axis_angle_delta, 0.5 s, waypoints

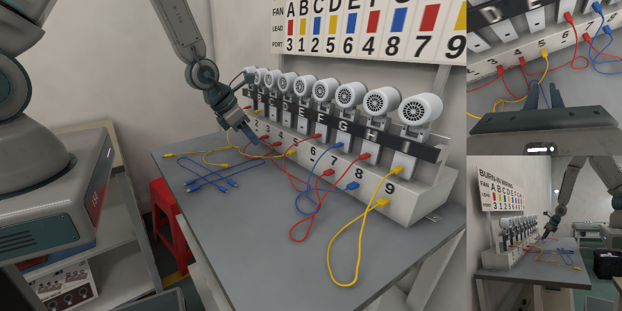R 548 101 900, 55 -6 -83, -12 -99 -1, 22. Camera 310 -468 1173, 26 85 -46, 94 -32 -7

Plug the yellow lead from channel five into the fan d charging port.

position: -8.3 5.0 -3.0; rotation: -0.03 0.00 -1.00 29.2
